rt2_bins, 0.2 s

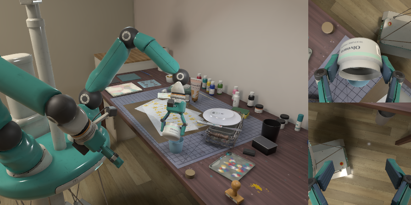R 452 -75 992, 11 50 -86, 98 -21 0, 95. L 464 276 909, 9 -41 -91, -98 -19 -2, 74. Camera 910 -496 1443, -52 75 -41, 82 57 -1

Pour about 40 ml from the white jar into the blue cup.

0 128 128 128 128 128 128 4 130 130 126 102 124 142 83
